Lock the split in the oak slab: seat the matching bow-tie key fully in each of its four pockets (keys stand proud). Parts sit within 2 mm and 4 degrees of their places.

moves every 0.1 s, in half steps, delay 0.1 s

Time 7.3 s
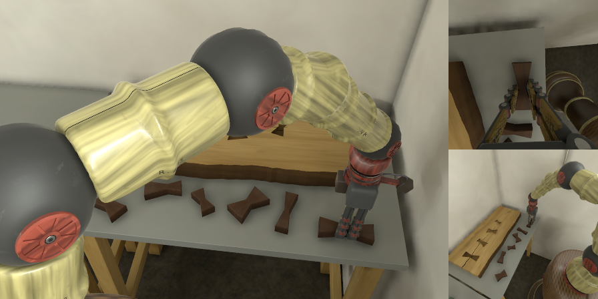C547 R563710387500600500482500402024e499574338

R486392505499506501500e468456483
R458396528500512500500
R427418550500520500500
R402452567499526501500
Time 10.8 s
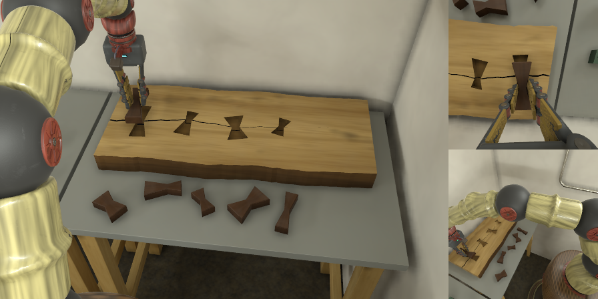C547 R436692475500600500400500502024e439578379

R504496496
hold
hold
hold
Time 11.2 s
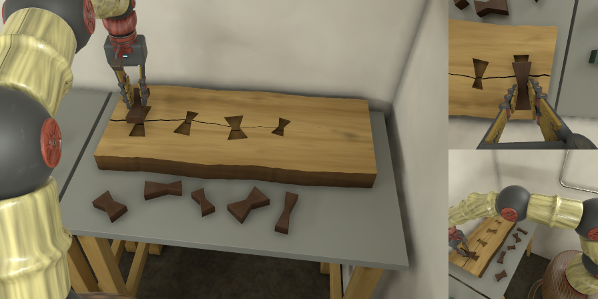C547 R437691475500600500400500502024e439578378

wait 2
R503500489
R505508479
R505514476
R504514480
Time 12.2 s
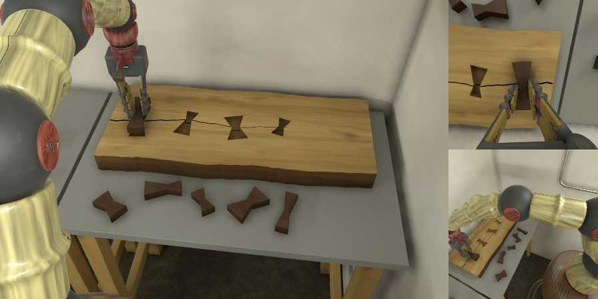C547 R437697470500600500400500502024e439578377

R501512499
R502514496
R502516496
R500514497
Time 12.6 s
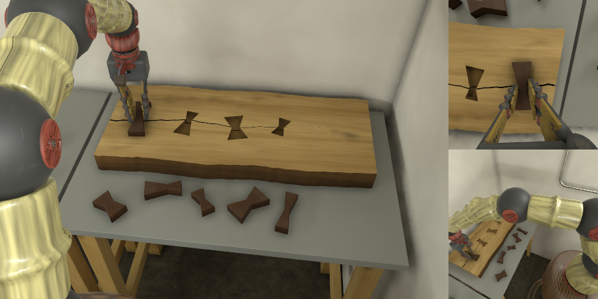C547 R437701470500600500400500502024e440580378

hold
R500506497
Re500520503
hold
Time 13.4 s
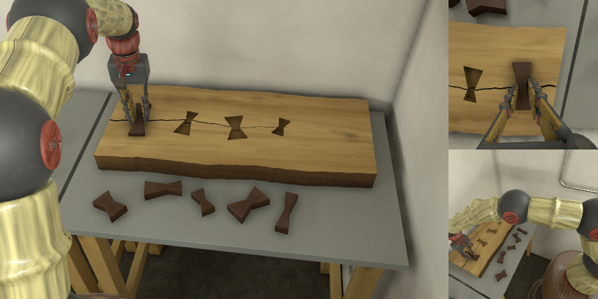C547 R437702470500600500400500502024e439582378

R502496496
hold
hold
hold
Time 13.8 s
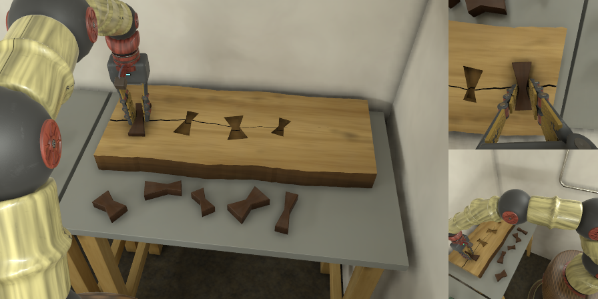C547 R437702470500600500400500502031e439581378

R503492497501500501507
R503474497
R502452496503502500500
R506428489516510499500
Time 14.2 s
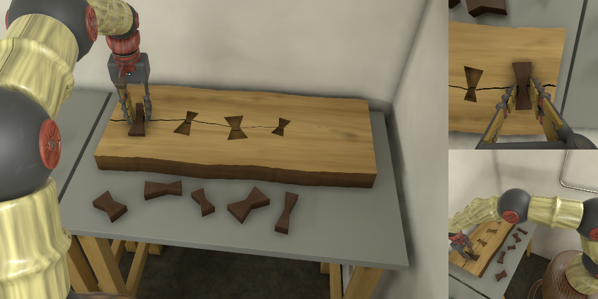C547 R437700470499600500400499502033e440580377

R511420474530522503513
R521426457544532506500
R525442445549538510500
R530460435549544512500
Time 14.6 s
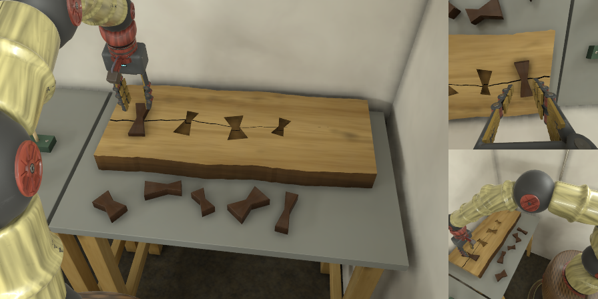C547 R439686466499598519401496516046e441565361

R533470432546550518500
R536482427537554523500
R536490424527556527500
R538496420511558530500
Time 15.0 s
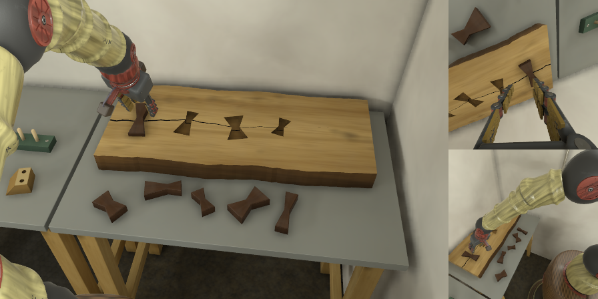C547 R445680452500586550414475544046e443555335

R538500417496558531500
R537506418479558530500
R537514418466556528500
R534526424456554523500
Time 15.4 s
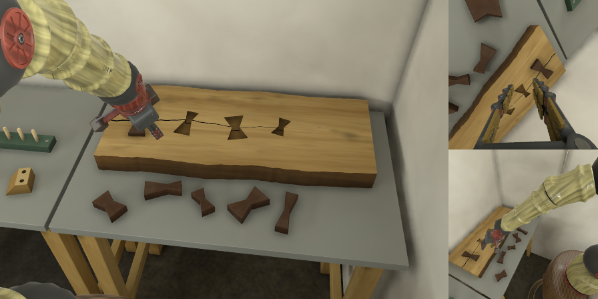C547 R453680435503586550446459574046e444550323

R532538428448550520500
R522552447445542514500
R513564467448534512500
R505562482463524507500
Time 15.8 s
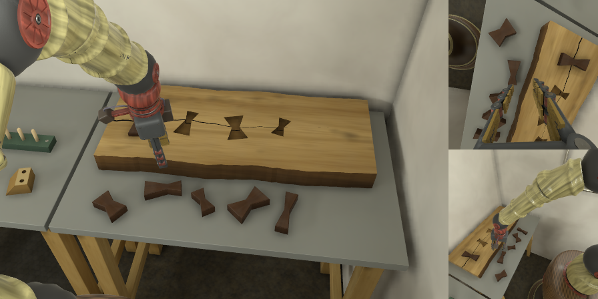C547 R458688421502598518482482597046e447550332

R503550492479512503500
R500528494
R500514494
R500506497
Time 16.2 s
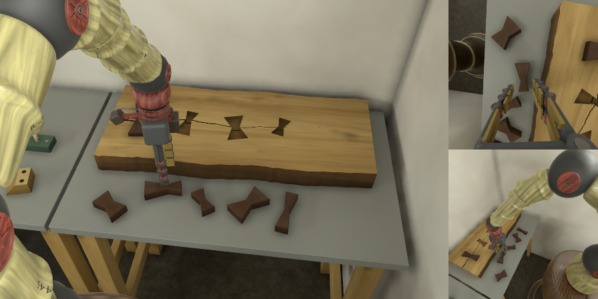C547 R459700419499600500494500600046e449557345

hold
hold
R500496500
hold
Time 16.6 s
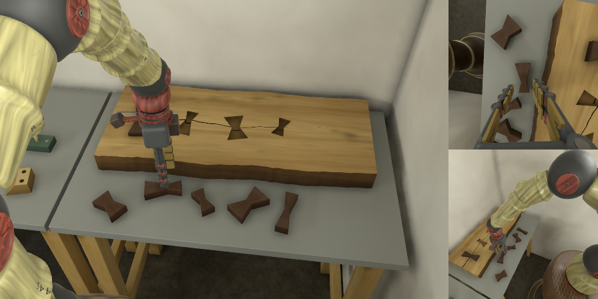C547 R459701419500600500493500600046e449558346

hold
hold
hold
hold
R500518500500502500489
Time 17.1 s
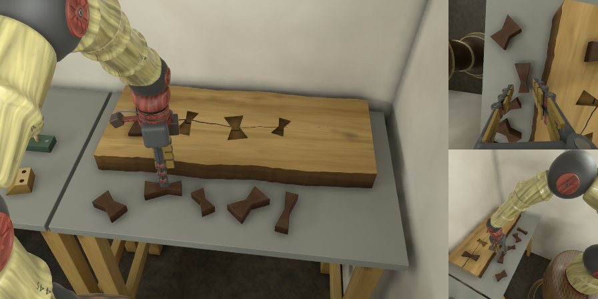C547 R459701419500600500493500600046e449557345

R501538501
R501552499500502500500
R503548500
R502536496501500499460
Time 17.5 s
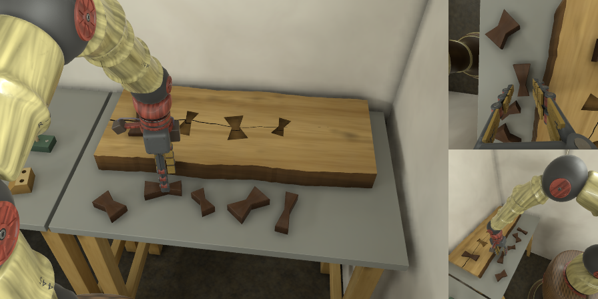C547 R459707420500600500494500600045e450561349

R502518496501500499461
R500504497
hold
hold
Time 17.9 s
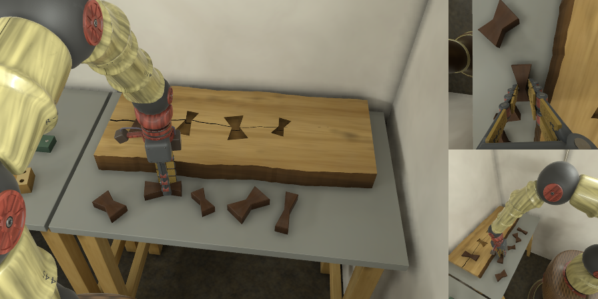C547 R459713420500600500495500600024e450564352

hold
hold
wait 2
R500478497
R501452499
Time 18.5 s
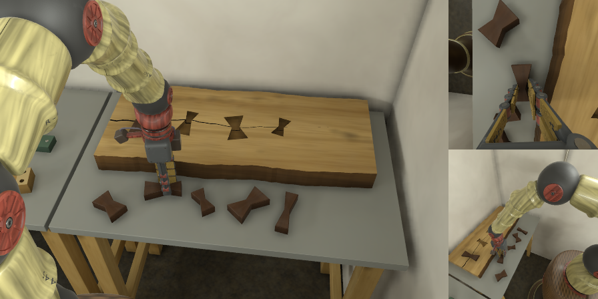C547 R459713419500600500495500600023e450564352

R501416501501496501500
R503398506499488501500
R508400536500470500500
R515420567497452500500
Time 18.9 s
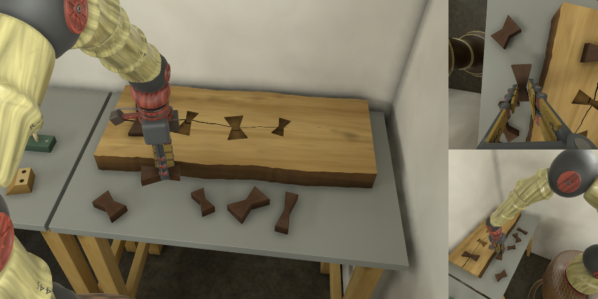C547 R459696421500600501489499599023e449556345

R521450589497438500500
R522472599500432500500
R522488596501430501500
R521492592503428500500
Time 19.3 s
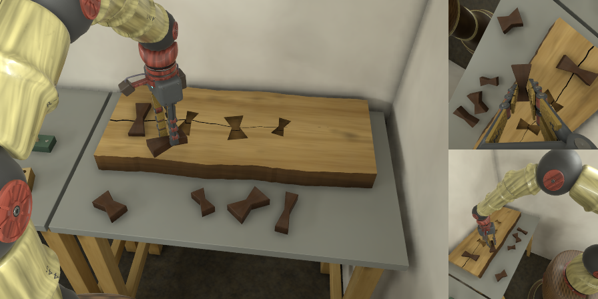C547 R463687439500600499447501585023e450557353

R522496590503428500500
R522498593503432500500
R522506596503442500500
R520512590503452500500
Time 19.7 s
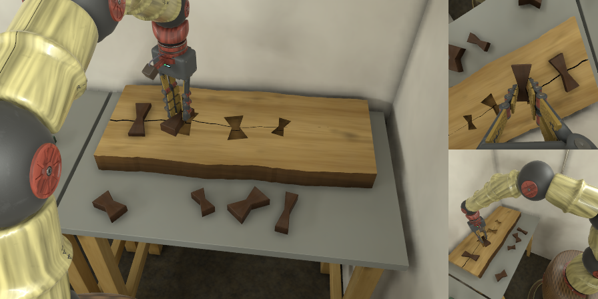C547 R468687459500600499413500549023e453566367

R515516567503468500500
R511516542503484500500
R505512517503494500500
R501506504
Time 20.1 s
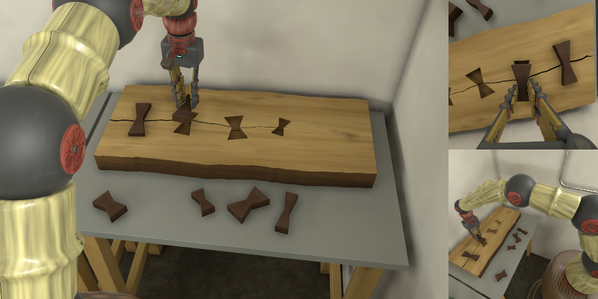C547 R471691472499600499405500531023e455576378

R500502500
hold
hold
hold
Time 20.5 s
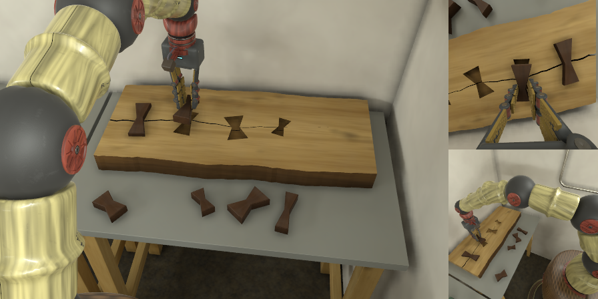C547 R471692473499600500405499530023e456577379

hold
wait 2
R499502490
R498508486
R497512484500502500500
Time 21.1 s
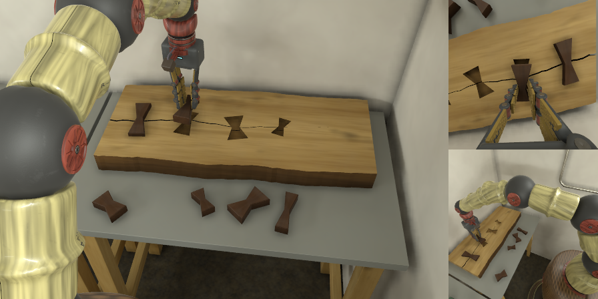C547 R471693473499600500405499530023e455577378

R496512487
R499514490
R499514493
R499514496
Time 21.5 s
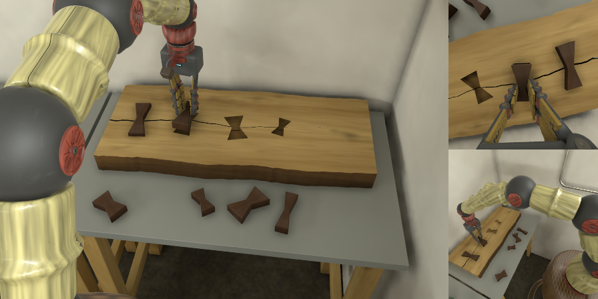C547 R470696470500600500405500531023e455578378

R500514497
R500516497
R500516497
R500516497
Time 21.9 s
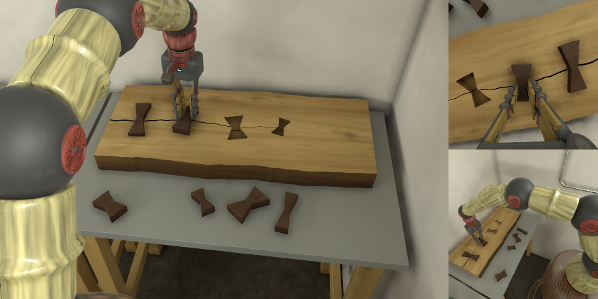C547 R470700470499600500405500531023e455579379

R500512497
R500506497
hold
hold
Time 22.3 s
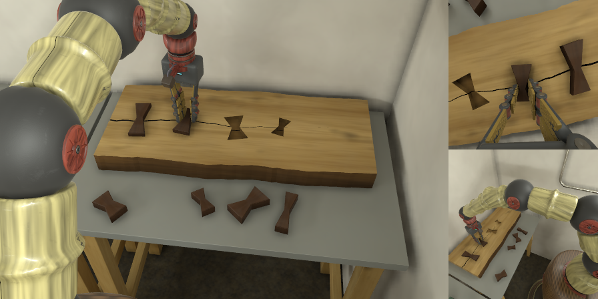C547 R470702470500600500405500531023e455581380

R500502497500500500510
R500498497500500500509
hold
hold
hold
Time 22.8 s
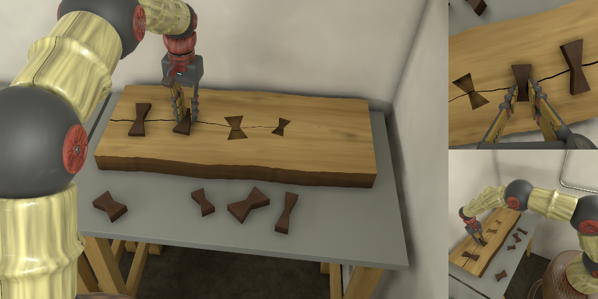C547 R470702470500600500405500531025e455581379

R502490496501500499507
R502472496
R502450496503500500500
R504426486514496498500
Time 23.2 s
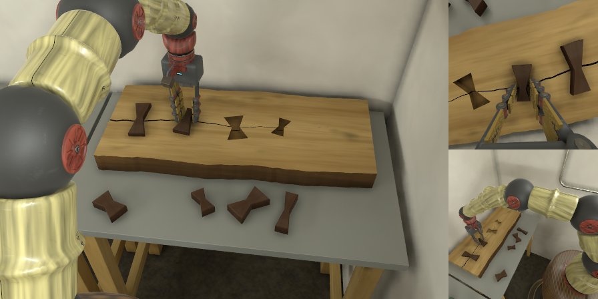C547 R470700470500600500405500531033e455579379

R506416468527490494508
R510422445539482489500
R513440428545478487500
R516460413545474484500
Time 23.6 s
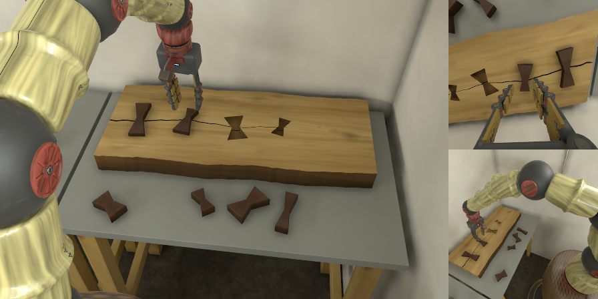C547 R471685465504598518403499524046e453563362

R519472402542470478500
R521484392528466475500
R521492384511464474500
R523500382491462478500
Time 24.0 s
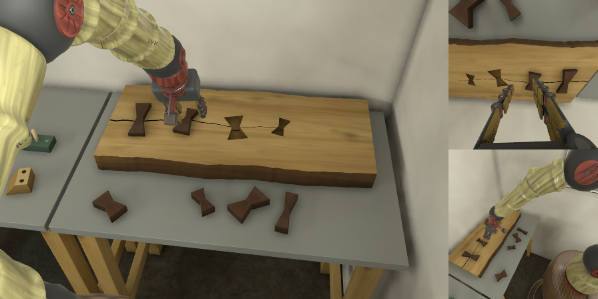C547 R475680444510588547401509504046e451551334

R523508382471464483500
R521520389455466492500
R519534396443468500500
R515554419444474507500
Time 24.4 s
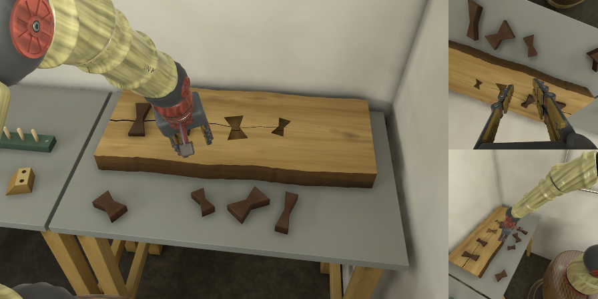C547 R479682420510593536405520476046e450546323

R510568451450480510500
R504570475461486508500
R502556490477492505500
R499534496
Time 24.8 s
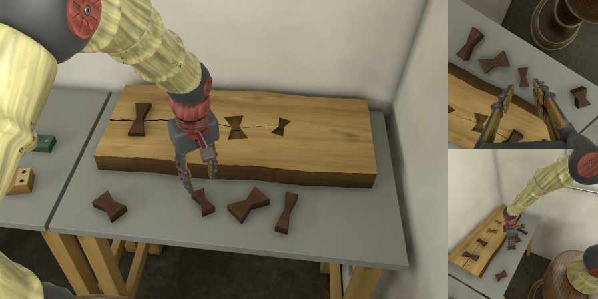C547 R481695408501600504410502457046e457551337

R499516496
Re520470558
R500500500
hold
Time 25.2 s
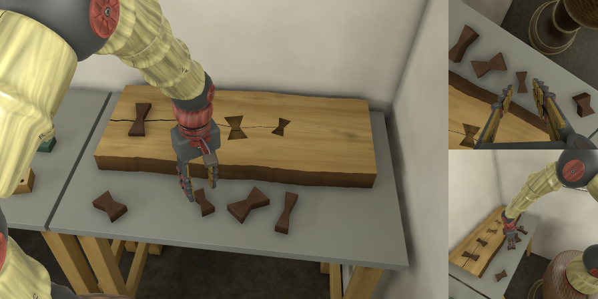C547 R481701408500600500410500456046e458554341

R500498500
hold
R500508500
R501530504
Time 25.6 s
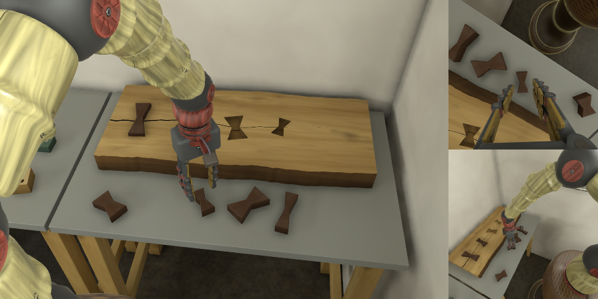C547 R481701408500600500410500456046e458554341

R501548504499500501500
R501554504499500501460
R500542500500502500460
R500524497503500500460
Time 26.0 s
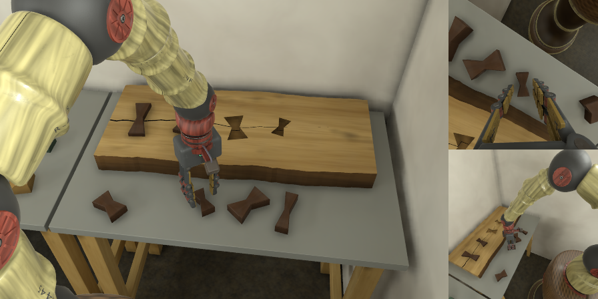C547 R481710409500600499410499456046e460559347

R500508497503500500500
R499502496500500500460
R499498499500500500464
hold
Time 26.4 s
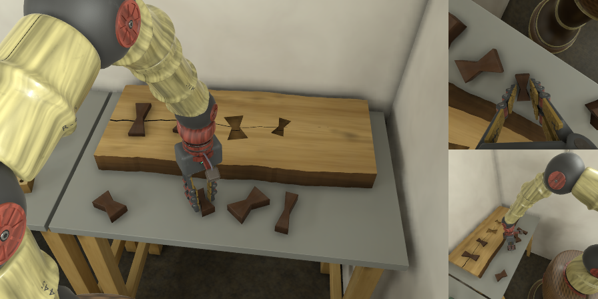C547 R481713409500600500410500457027e461561349

hold
hold
hold
R500476497
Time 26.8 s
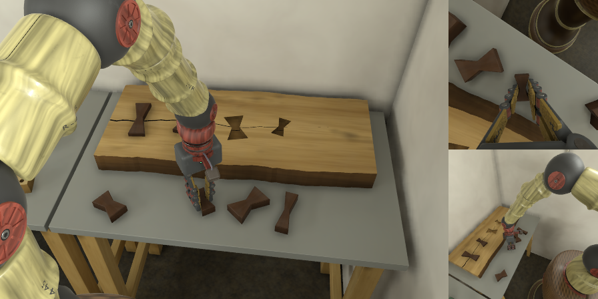C547 R481713409500600500410500456023e461561349

R500450497
R501418501500502500500
R505400506500506500500
R528400528500516500500
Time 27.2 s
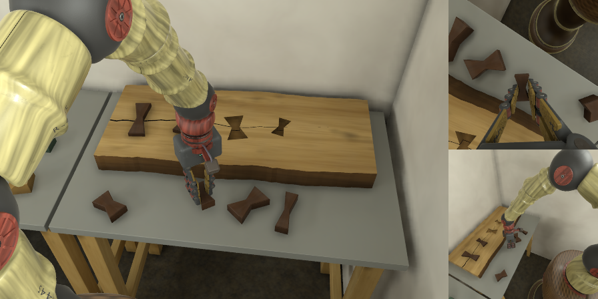C547 R481705409500600500410500457022e459556344

R552416555499526501500
R573446577497534500500
R583474586499540499500
R586490589501546499500
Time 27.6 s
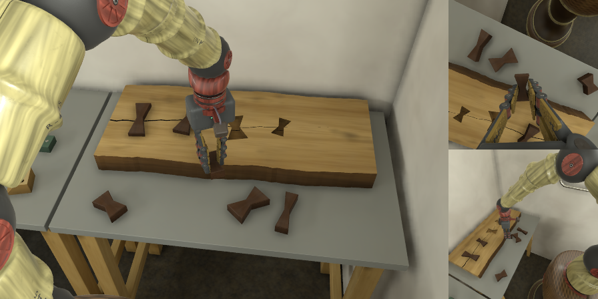C547 R490688419499600500404499472022e462552344

R585494588501548499500
R583494586501548499500
R583498586501548499500
R585500588503546497500
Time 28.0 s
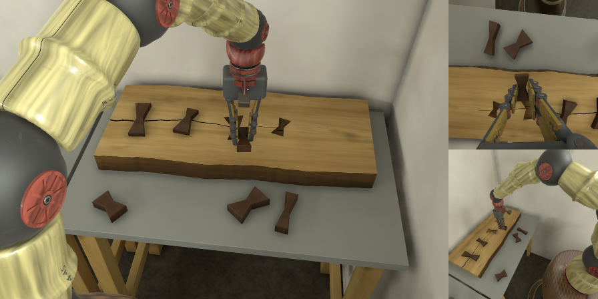C547 R508687438499600499400499505022e471561358

R583504586503542497500
R577506582503534497500
R567512571501524499500
R548514551501516499500
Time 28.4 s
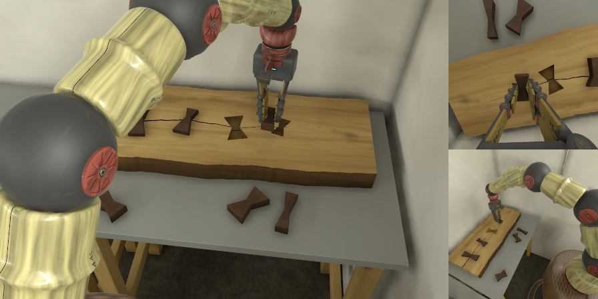C547 R525688456499600499406499534022e482575371

R530516533503508497500
R513510515
R504506504
hold
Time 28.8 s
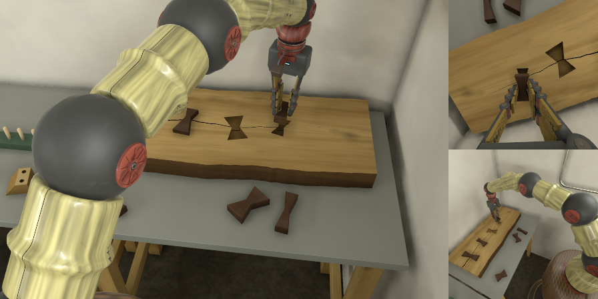C547 R533692464500600500409500541022e486585377

hold
hold
hold
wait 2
R496494498
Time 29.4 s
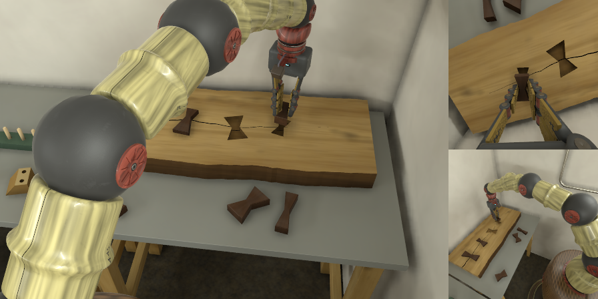C547 R534693464500600500409500541022e487585377

hold
R496496498
hold
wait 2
R497494497
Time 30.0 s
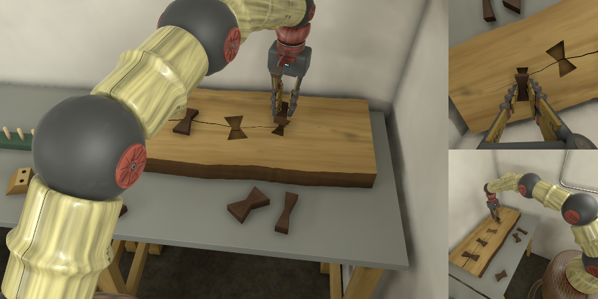C547 R533693465500600500409500541022e487585377

hold
hold
R497496497
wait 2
R495502491
R491508487500502500500
R489512485
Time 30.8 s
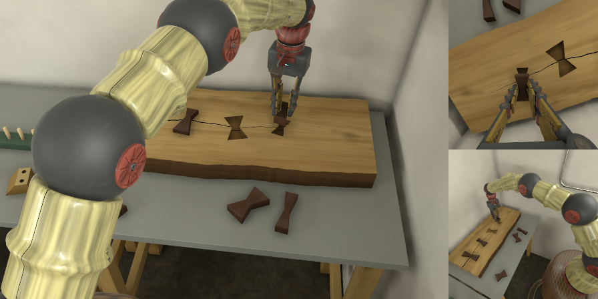C547 R533693464500600500409500541022e486585377

R492512488
R495516491
R497516494
R497514497
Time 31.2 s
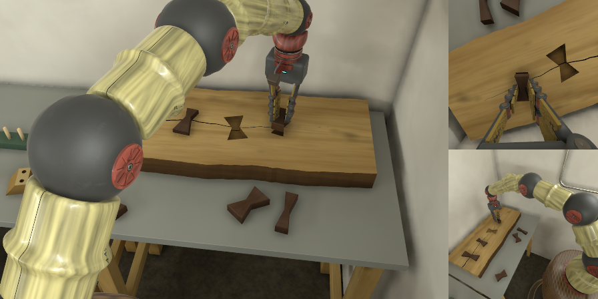C547 R532696462500600500409500542022e486585377

R497514497
R497514497
R497514497
R497516497
